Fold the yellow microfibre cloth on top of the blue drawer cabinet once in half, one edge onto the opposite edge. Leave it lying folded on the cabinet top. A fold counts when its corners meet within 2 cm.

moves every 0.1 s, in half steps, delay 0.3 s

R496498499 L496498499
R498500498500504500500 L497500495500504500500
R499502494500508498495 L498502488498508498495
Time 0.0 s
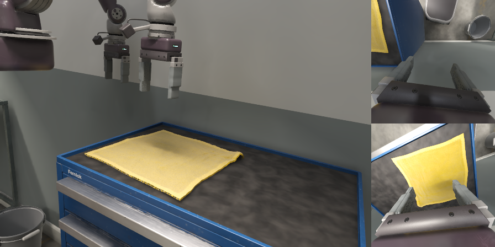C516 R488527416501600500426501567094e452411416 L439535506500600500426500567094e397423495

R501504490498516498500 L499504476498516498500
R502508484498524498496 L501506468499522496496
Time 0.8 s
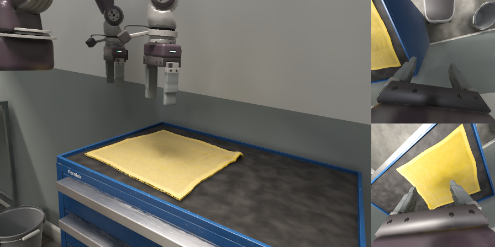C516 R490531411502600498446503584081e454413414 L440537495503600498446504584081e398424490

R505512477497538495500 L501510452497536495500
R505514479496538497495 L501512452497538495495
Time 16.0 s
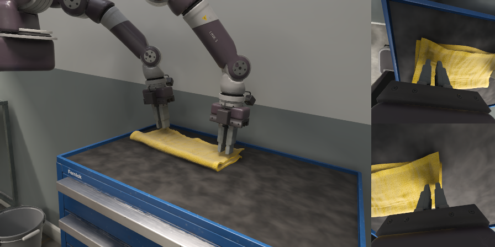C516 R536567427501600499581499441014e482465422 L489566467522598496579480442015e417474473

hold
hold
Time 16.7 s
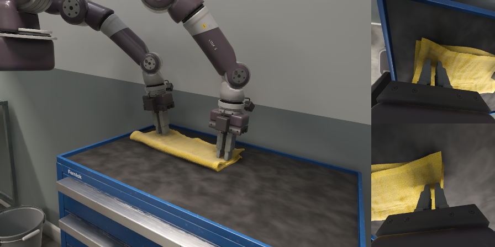C516 R536570427500600500581500442014e483468422 L489570467522598498579481442015e417478473

hold
L496502499
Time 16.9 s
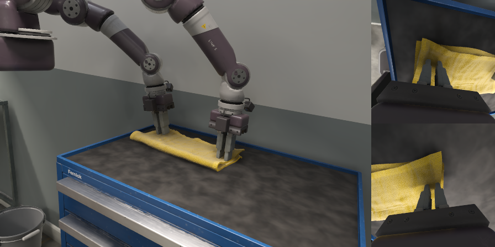C516 R536571427500600500581500442014e483469422 L489570467522598498579481442015e417478473

L496502499500500498497
hold
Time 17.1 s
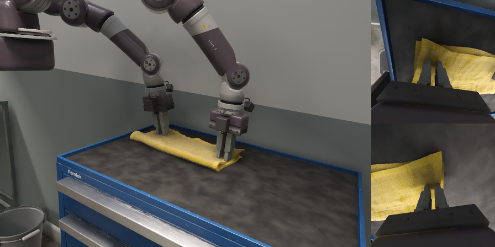C516 R536571427500600500581500442014e483469422 L489571467522598498579481442015e417479473

R495500495 L494500497
R491500491 L491500495
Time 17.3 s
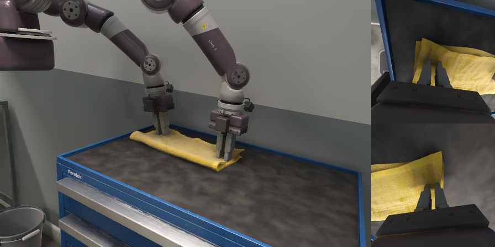C516 R536571427500600500581500442014e483469422 L489571467522598498579481442014e417480473

R490500486 L489500492
R490500484 L487502492
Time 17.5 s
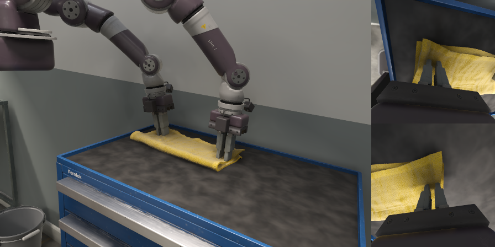C516 R536571427500600500581500442014e483469422 L489571467522597498579481442012e417479473

R490498486 L487502494500500500503
R491498491 L488502496
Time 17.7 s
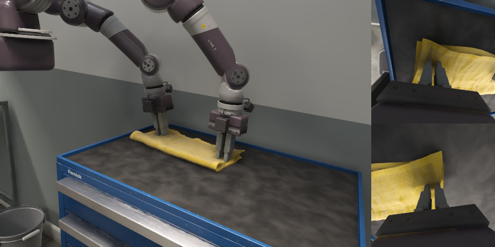C516 R535571426500600500581500442014e483468421 L489571467523597498579480442012e417479472

hold
hold
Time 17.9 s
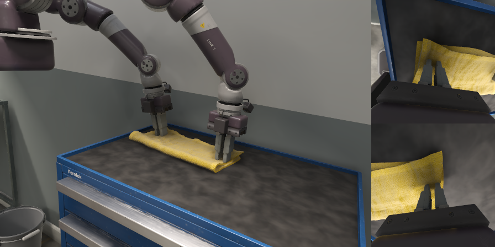C516 R535571424500600500581500442014e483468421 L488571466523597498579480442012e416478472

L494502499500500502500
hold
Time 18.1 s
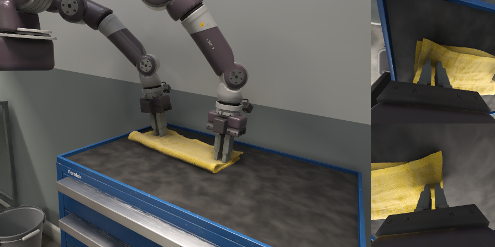C516 R534571423500600500581500442014e483467420 L487571465523597498579480442014e416477472

hold
hold
R500486500 L495488503502500500500
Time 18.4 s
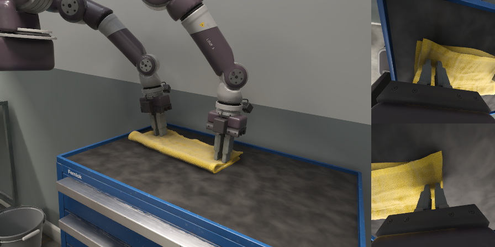C516 R534571423500600500581500442014e483467420 L487571465522597498579481442014e416477472

R503474505 L499474508504500499500
R516464516 L503464521514498498500
R530464529 L507462535524496499500
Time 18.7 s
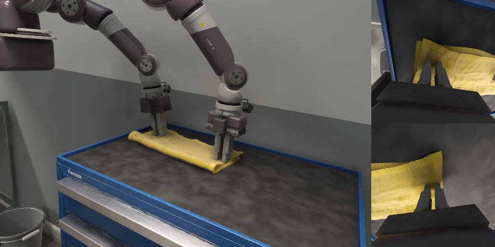C516 R534571423500600500581500442014e483467420 L487571465522597498579481442014e416477471

R541476538 L512472546531496498500
R546492543 L515486551533496497500
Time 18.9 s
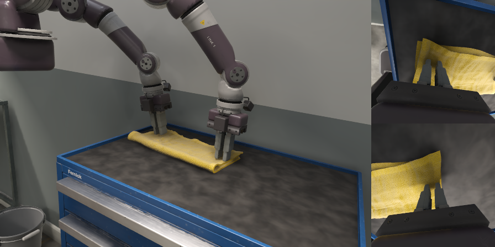C516 R534569423500600500581500442014e482466420 L487570466522598499579481441015e416475471

R539506536 L514500544531496498500
R525512526 L510508532527498498500
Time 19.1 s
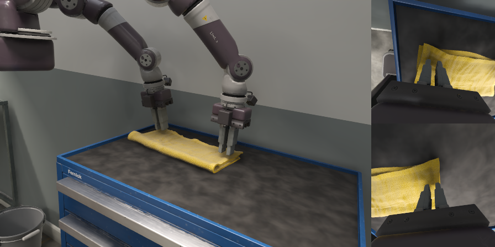C516 R538565426500600500581500442014e483465422 L488565469522597507580486441015e416473471

R510512514e511526506 L501510518519498497500
R501508504 L497506510512498498500
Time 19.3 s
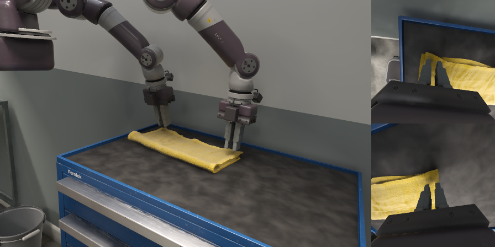C516 R543564431500600500581500442014e484470424 L490564475523595518580492441015e416474470

R496504501 L493502503
hold
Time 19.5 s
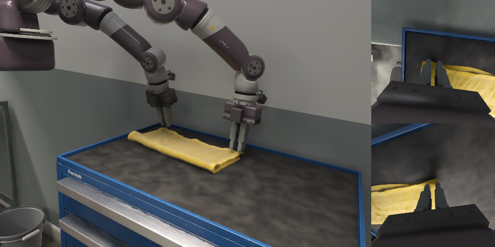C516 R546566434499600499581500442014e485476426 L492565478523593528581497441015e416479469

hold
hold
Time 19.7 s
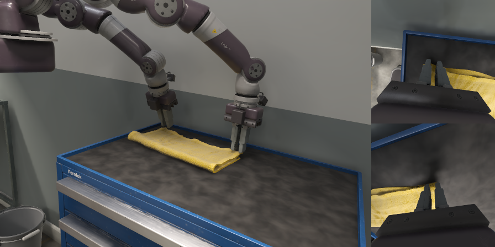C516 R547567435499600500581500442014e486477426 L492566479524592532581499442015e416482468

hold
R494502499 L494504499
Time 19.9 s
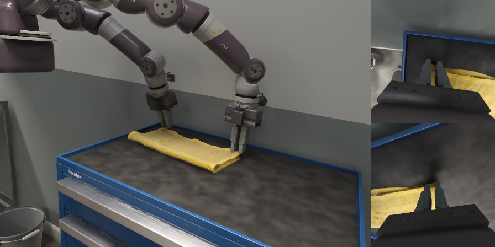C516 R547567435500600500581500442014e486477426 L492566479524591533581500442015e416482468

R494506499 L492508499
R492508499 L492512499
R492508501 L494512501
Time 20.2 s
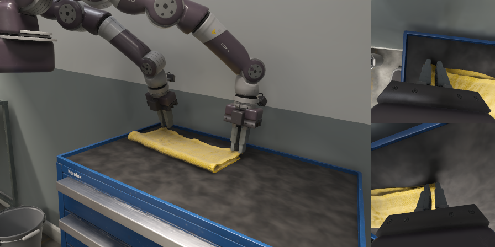C516 R547567435500600500581500442014e486477426 L492566479524591533581500442015e416482468

R494508501 L494510501
R494508499 L496506501
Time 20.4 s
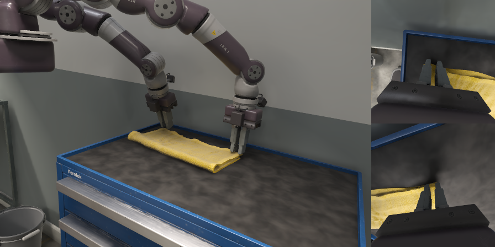C516 R547568435500600500581500442014e486478426 L492567479524591533581500442015e416483468

R494504499 L494506501500500500497
R494502499 L496504501500500500496
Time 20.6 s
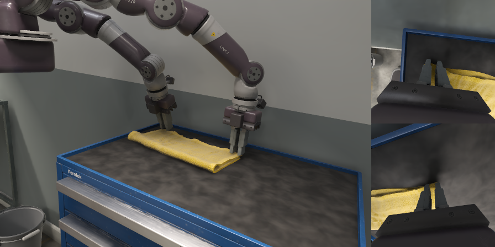C516 R546569435500600500581500442014e486478426 L491569479523592533581500442015e416485468

R494502499 L496504501
L496504501500500500503
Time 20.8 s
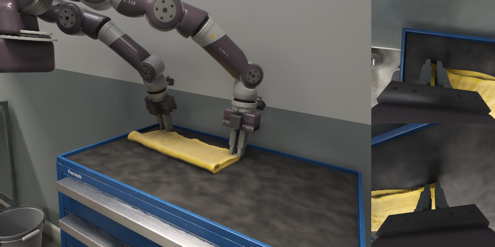C516 R546570435500600500581500442014e486479426 L491570479524592533581500442015e416486468

R496502499
L496504501
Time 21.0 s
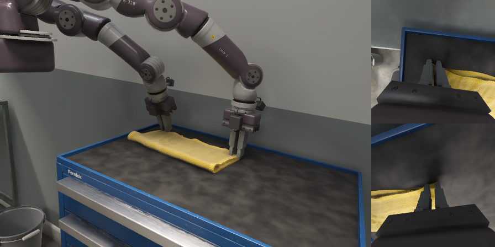C516 R546571435500600500581500442014e486479426 L491571479524592533581500442011e416487468

R496502499
hold
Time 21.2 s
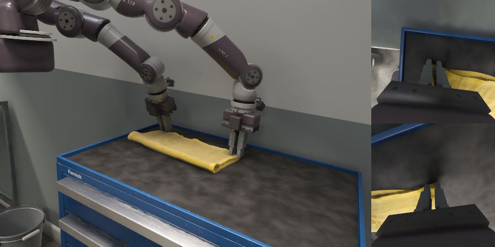C516 R546571435500600500581500442014e486479426 L491571479524592533581500442014e416488468

hold
R496482497502500500500 L494482499
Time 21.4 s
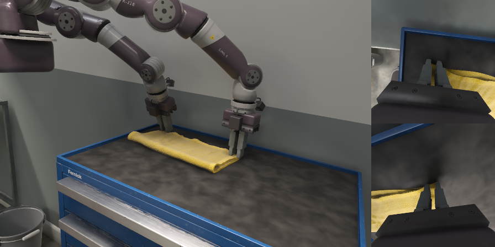C516 R546571435500600500581500442014e486480426 L491571479524592533581500442014e416488468

R494458497502500498540 L492458497498500500540
R491430491507502495540 L487430492494502497540
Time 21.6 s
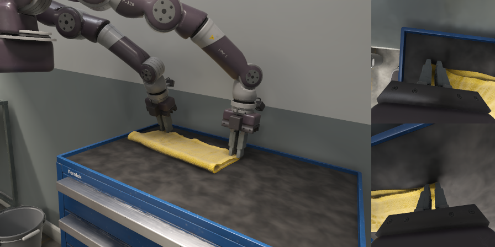C516 R546571435500600500581500442014e486480426 L491571479524592533581500442014e416488468

R482412483509502493540 L478416485488502496540
R477412475509500493526 L469416479488502496526
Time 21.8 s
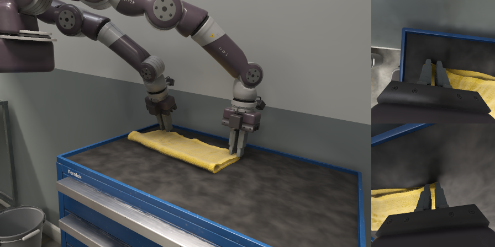C516 R546569434500600501581500442016e486479426 L491569479523592533581500442016e416487468

R474428472507500495500 L467430477488502498500
R479452475507500497500 L473452480492502499500
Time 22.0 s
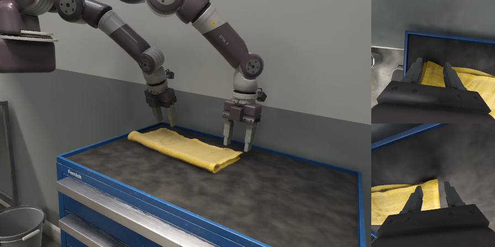C516 R546562433502600503581500441067e486470425 L491562478525592530581497441068e416477468

R486470482 L482472487494500501500
R491486491502500500500 L489488494
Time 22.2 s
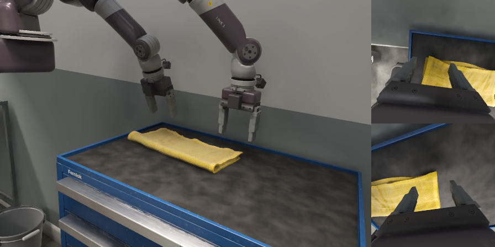C516 R543553431505600506581499441080e484458423 L487553476527593526580493441080e415464468

L494494499
R496498499
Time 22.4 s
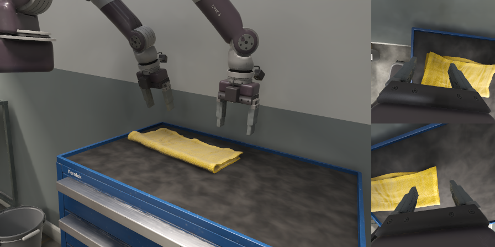C516 R541549429506599508581500441080e482452420 L485550474527593523580492440080e413457468

hold
hold
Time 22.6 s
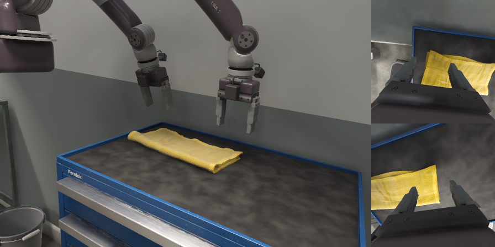C516 R541548428506599509581500441080e481450419 L484549474526594522580492441080e412455468

hold
hold
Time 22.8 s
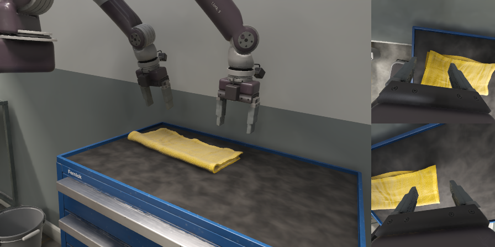C516 R541548428506599509581500441080e481450419 L484548474526594522580492441080e412455468

hold
hold
L496498499
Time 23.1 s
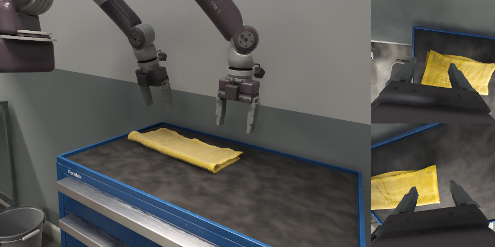C516 R541548427506599509581500441080e481450419 L484548474526594522580492441080e412455468

hold
hold
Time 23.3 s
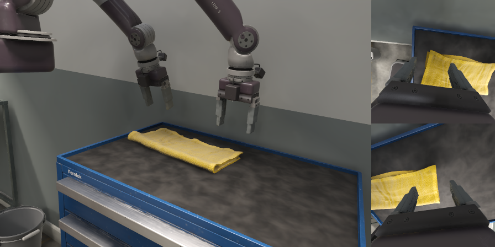C516 R541548427506599509581500441080e481450419 L484548474526594522580492441080e412455468

hold
hold
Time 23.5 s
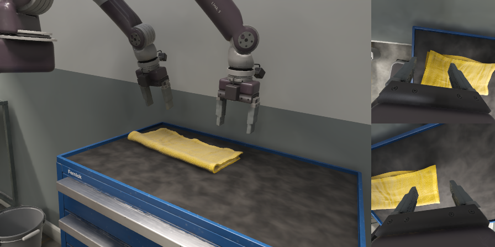C516 R541548428506599509581500441080e481450419 L484548474526594522580492441080e412455468

hold
hold
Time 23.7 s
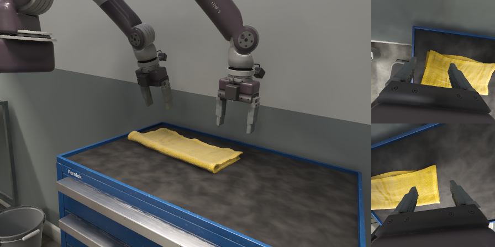C516 R541548428506599509581500441080e481450419 L484548474526594522580492441080e412455468

done
